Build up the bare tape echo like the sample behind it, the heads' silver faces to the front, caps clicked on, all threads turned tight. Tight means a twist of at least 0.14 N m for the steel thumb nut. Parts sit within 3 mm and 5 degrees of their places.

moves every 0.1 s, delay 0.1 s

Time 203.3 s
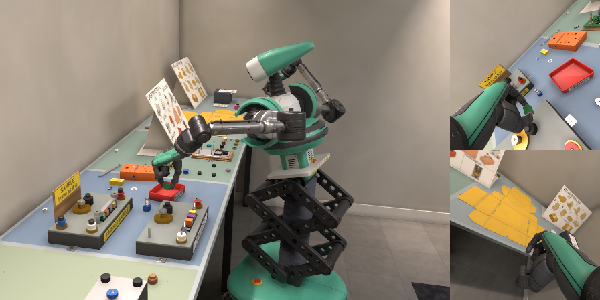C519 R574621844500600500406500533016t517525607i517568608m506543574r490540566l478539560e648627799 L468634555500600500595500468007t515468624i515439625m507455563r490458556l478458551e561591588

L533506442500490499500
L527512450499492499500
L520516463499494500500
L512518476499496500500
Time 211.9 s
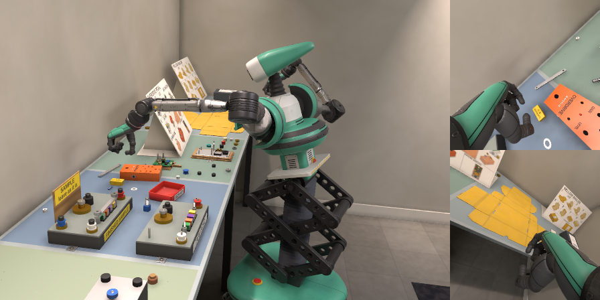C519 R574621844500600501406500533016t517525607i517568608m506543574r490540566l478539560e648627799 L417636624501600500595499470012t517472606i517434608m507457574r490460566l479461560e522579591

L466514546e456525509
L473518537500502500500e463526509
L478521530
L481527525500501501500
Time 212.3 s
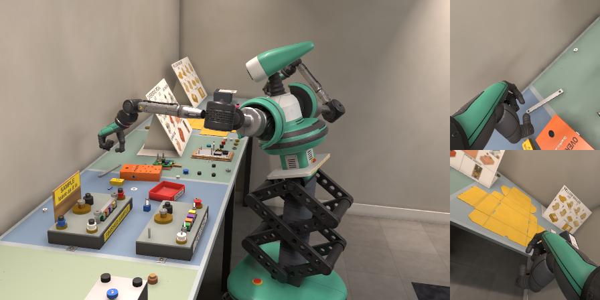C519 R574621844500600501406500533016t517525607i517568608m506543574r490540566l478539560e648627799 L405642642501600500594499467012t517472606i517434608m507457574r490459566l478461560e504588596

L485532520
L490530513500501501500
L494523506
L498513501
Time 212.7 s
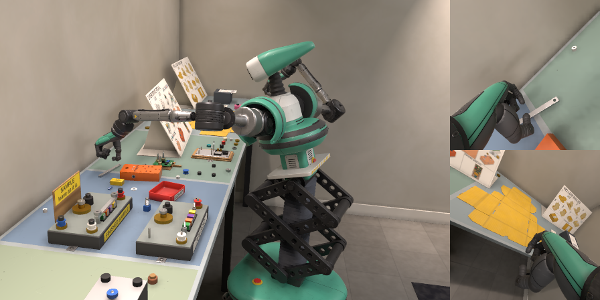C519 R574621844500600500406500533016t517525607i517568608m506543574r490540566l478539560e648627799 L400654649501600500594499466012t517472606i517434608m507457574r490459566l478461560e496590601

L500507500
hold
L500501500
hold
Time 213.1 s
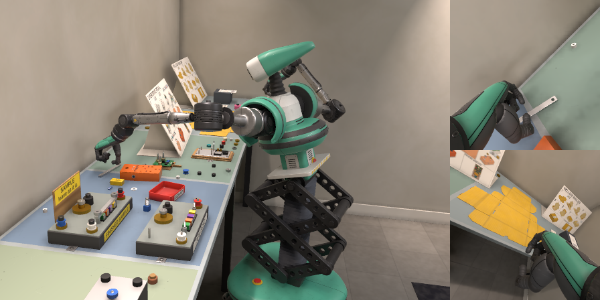C519 R574621844500600500406500533016t517525607i517568608m506543574r490540566l478539560e648627799 L399656650500600500594500466012t517472606i517434608m507457574r490459566l478461560e495590601

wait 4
L501508498
L502517497
L502522498500501500500
L501519499
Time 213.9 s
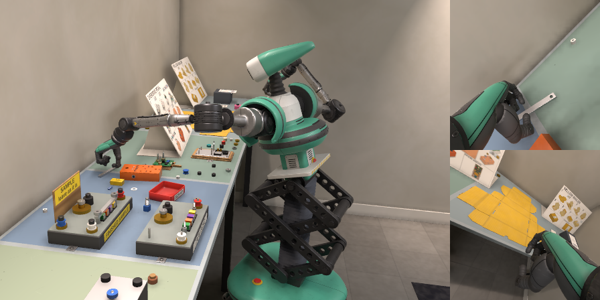C519 R574621844500600500406500533016t517525607i517568608m506543574r490540566l478539560e648627799 L400661649500600500594500466012t517472606i517434608m507457574r490459566l478461560e495591601

L500511500
L500504500
hold
hold
Lt500495500i500505500
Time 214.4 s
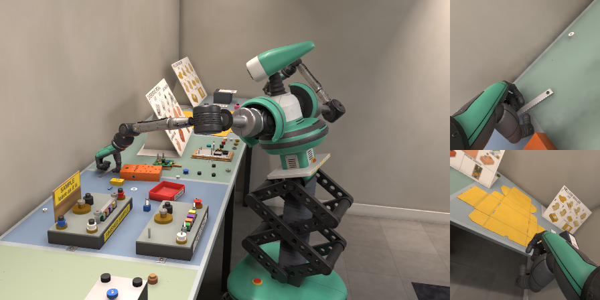C519 R574621844500600500406500533016t517525607i517568608m506543574r490540566l478539560e648627799 L400664649500600500594500465012t517472606i518434607m507457574r490459566l478461560e494593601

hold
hold
Li500505500
hold
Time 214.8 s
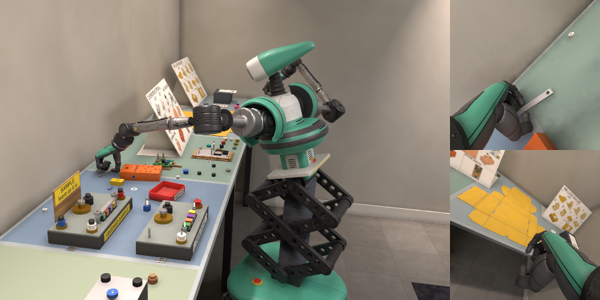C519 R574621844500600500406500533016t517525607i517568608m506543574r490540566l478539560e648627799 L400664649500600500594500465005t517467606i518439607m507457574r490459566l478461560e494593601

Lt500499500i500505500
Lt500498500i500505500
Lt500501500i500501500
Lt501499498i501502498r500500499l500500499
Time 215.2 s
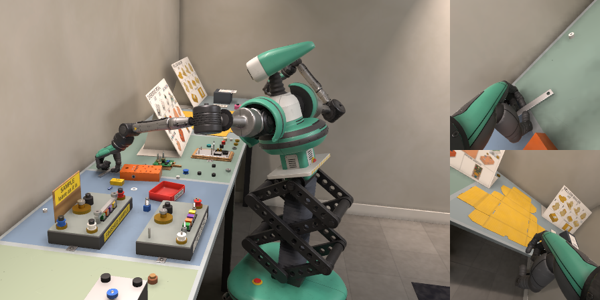C519 R574621844500600500406500533016t517525607i517568608m506543574r490540566l478539560e648627799 L400664649500600500594500465002t517467607i518443608m507457574r490459566l478461560e494593601

Lt501496497i501504497m500500497r500500497l501500497
L500496500t501494497
L500487500i501505498m500500497r500500497
L501475500i501506498m500500497r500500497l501499497
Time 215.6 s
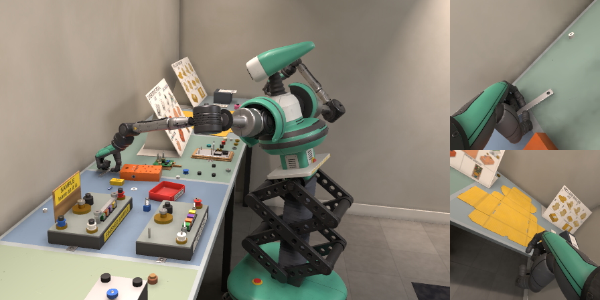C519 R574621844500600500406500533016t517525607i517568608m506543574r490540566l478539560e648627799 L400664649500600500594500465001t518466605i519443607m507457571r490460563l479461557e494593601

L501464500t500495498m500500497
L501456500m500500497r500500497
L500450500m500500497r500499497l500500498
L500454500
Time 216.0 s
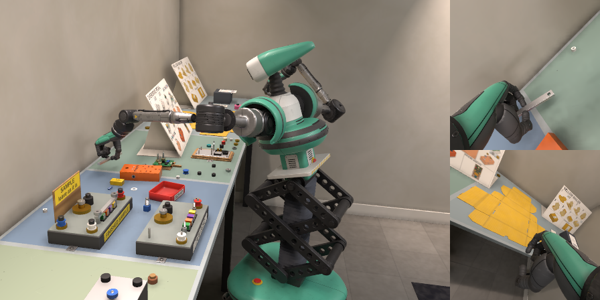C519 R574621844500600500406500533016t517525607i517568608m506543574r490540566l478539560e648627799 L400649649500600500594500465001t517466606i519443608m507457568r490460560l479460554e496591600

L500463500t501494498m500500497r500499497l500500498
L501477500
L500488500
Li501506496m500499498r500499499l500499499
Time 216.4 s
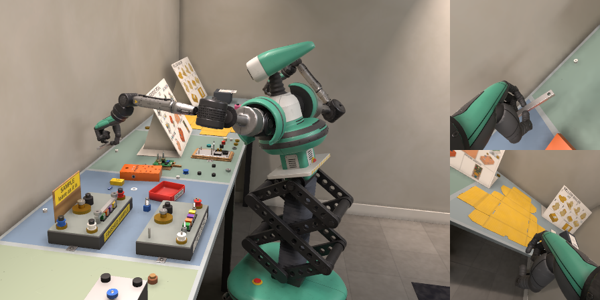C519 R574621844500600500406500533016t517525607i517568608m506543574r490540566l478539560e648627799 L400636649500600500594500465001t518466606i519443608m507457565r490459557l479460552e497587600

hold
hold
hold
B498503506
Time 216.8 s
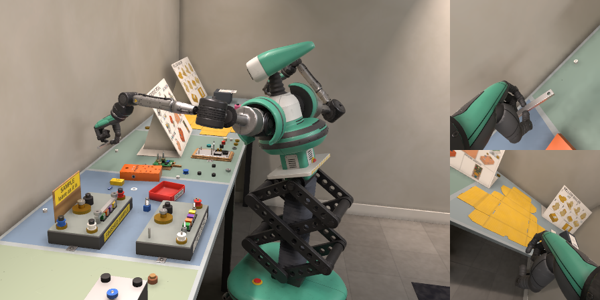C519 R574621844500600500406500533016t517525607i517568608m506543574r490540566l478539560e648627799 L400636649500600500594500465002t518466606i519443608m507456563r490458557l478459551e497587601

B496508517
B492515532
B489520544
B485525555
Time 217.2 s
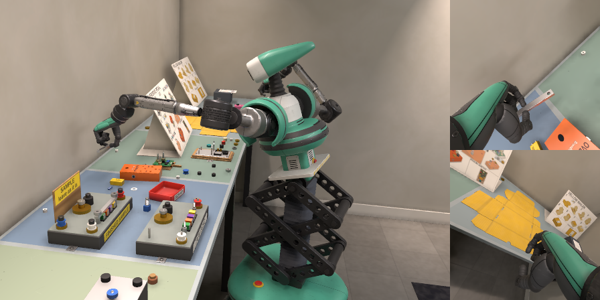C519 R566622839500600500404500527016t517525607i517568608m506543574r490540566l478539560e643627798 L403636634500600499596500470002t518466606i519443608m507456563r490458557l478459551e501587594

B483529565
B480532573
B478534579
B477536582
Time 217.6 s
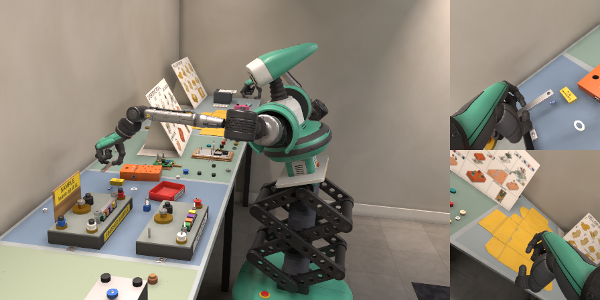C519 R540621818500600500400500509016t517525607i517568608m506543574r490540566l478539560e625627793 L417636587500600500599500488002t518466606i519443608m507456563r490458557l478459551e520587567

B477537584
B478536582
B478534579
B480532574
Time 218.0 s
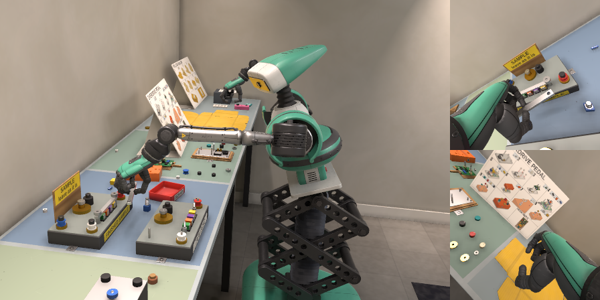C519 R514621786500600501401500486016t517525607i517568608m506543574r490540566l478539560e603627782 L448636534500600500599500511002t518466606i519443608m507456563r490458557l478459551e552587538

B482529566
B486525557
B488520545
B492515533
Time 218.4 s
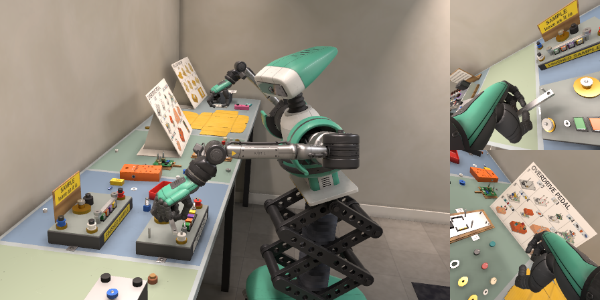C519 R500621759500600501405500469016t517525607i517568608m506543574r490540566l478539560e587627769 L479636498500600500596500529002t518466606i519443608m507456563r490458557l478459551e583587520

B495509519
hold
hold
hold
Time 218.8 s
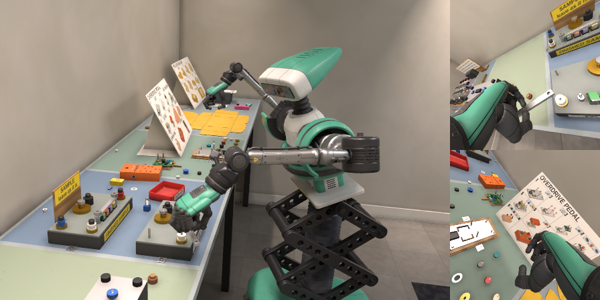C519 R497621751500600501407500464016t517525607i517568608m506543574r490540566l478539560e582627764 L489636490500600500594500533002t518466606i519443608m507456563r490458557l478459551e594587515

hold
hold
L500493503500501500500
L499486509500502500500
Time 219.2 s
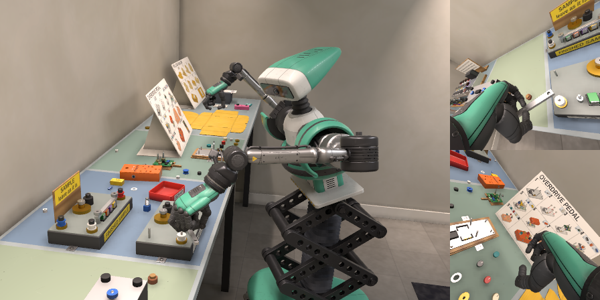C519 R497621751500600501407500464016t517525607i517568608m506543574r490540566l478539560e582627764 L488636490500600500594500533002t518466606i519443608m507456563r490458557l478459551e594587515

L498483519500504500500
L499488529500507500500
L497493541500512500500
L496497550500517500500
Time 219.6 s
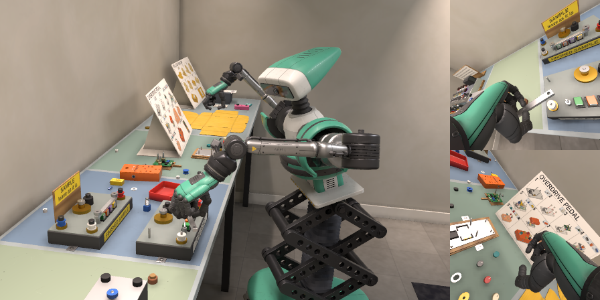C519 R497621751500600500407500464016t517525607i517568608m506543574r490540566l478539560e582627764 L488631499500600500596500526002t518466606i519443608m507456563r490458557l478459551e595585516

L495502558500520500500
L495507561501521500500
L496514556501520500500
L496519546501516500500
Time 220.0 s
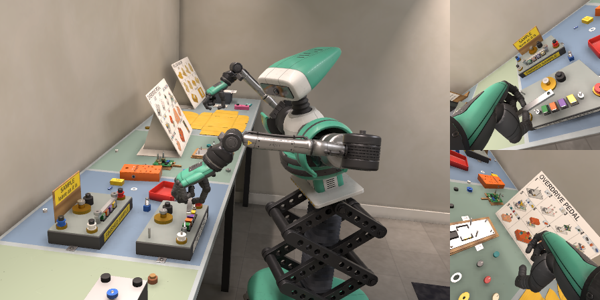C519 R497621751500600501407500464016t517525607i517568608m506543574r490540566l478539560e582627764 L486632522500600500600500500002t518466606i519443608m507456563r490458557l478459551e595586516

L497522530501511500500
L498521517501506500500
L499515507
L500508503
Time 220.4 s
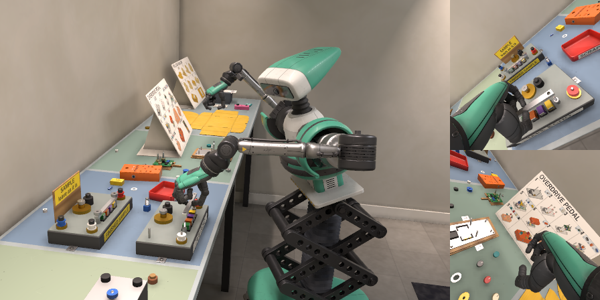C519 R497621751500600501407500464016t517525607i517568608m506543574r490540566l478539560e582627764 L486640533500600500599500486002t518466606i519443608m507456563r490458557l478459551e593586516

L501503501
L501501500
hold
hold
hold
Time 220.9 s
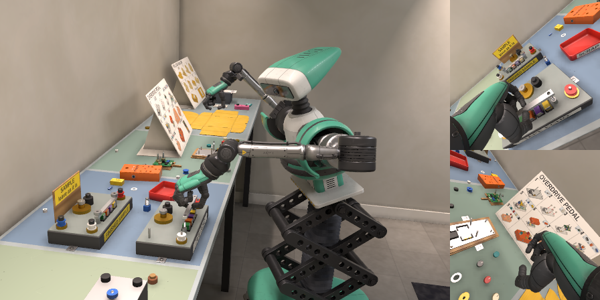C519 R497621751500600501407500464016t517525607i517568608m506543574r490540566l478539560e582627764 L486642533500600500599500486002t518466606i519443608m507456563r490458557l478459551e593587515

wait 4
L500502499500501501500
L500505499500501503500
L500506499
L500504500
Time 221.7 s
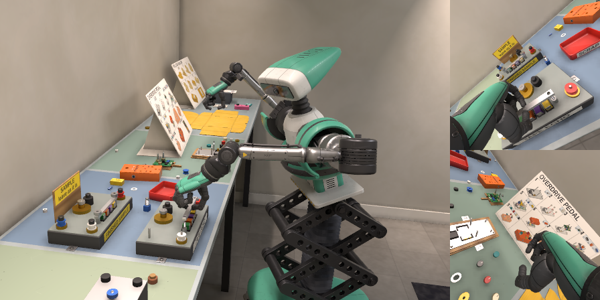C519 R497621751500600500407500464016t517525607i517568608m506543574r490540566l478539560e582627764 L486643533498600501599502485002t518466606i519443608m507456563r490458557l478459551e593588515

L500503500
L500503500
L500504500
L500504500
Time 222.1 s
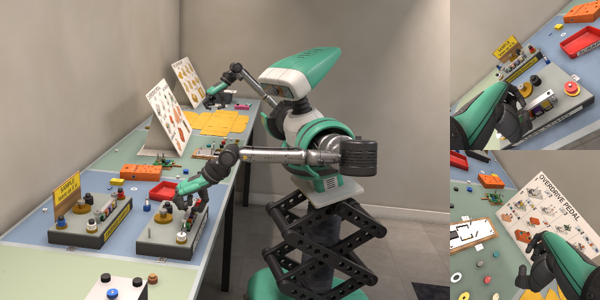C519 R497621751500600500407500464016t517525607i517568608m506543574r490540566l478539560e582627764 L485644533497600501599503485002t518466606i519443608m507456563r490458557l478459551e593589515

hold
hold
hold
L500503500
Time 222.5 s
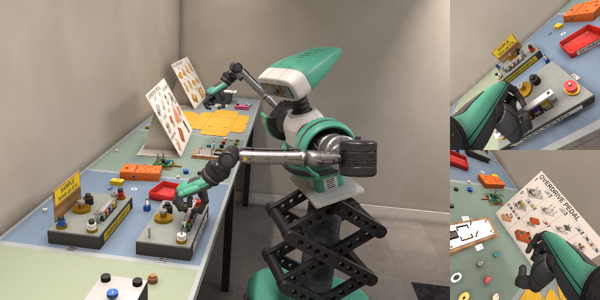C519 R497621751500600500407500464016t517525607i517568608m506543574r490540566l478539560e582627764 L485646533497600501599503485002t518466606i519443608m507456563r490458557l478459551e593590515

L501507500
L501509500
L500508500
hold
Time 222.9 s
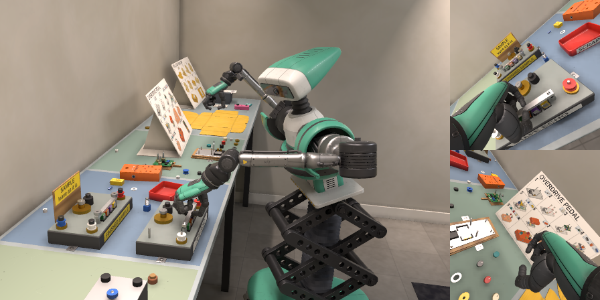C519 R497621751500600501407500464016t517525607i517568608m506543574r490540566l478539560e582627764 L486648533497600501599503485002t518466606i519443608m507456563r490458557l478459551e593590514

hold
L500499500
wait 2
Lt500497499i500503498
L501499500t499500500i500501500
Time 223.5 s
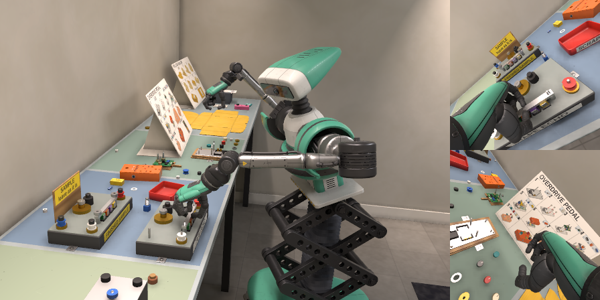C519 R497621751500600500407500464016t517525607i517568608m506543574r490540566l478539560e582627764 L485649533497600501599503485002t518466606i519443608m507456563r490458557l478459551e593590514

Lt500501500i500499500
L500499500t500502500i500498500
Lt500503501i500497500
L500498500t500504501i500497500
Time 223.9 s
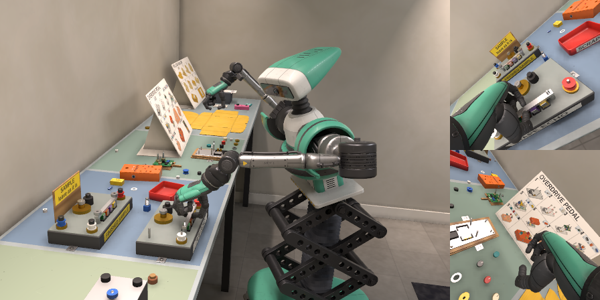C519 R497621751500600500407500464016t517525607i517568608m506543574r490540566l478539560e582627764 L486649533497600501599503485004t517467607i518441608m507456563r490458557l478459551e593590514

L500493500t500504500i499495500m500501504r500501502l500501502
L501486500t500502499m500501507r500502506l500502505
L501481500t500500499m500501509
L501481500
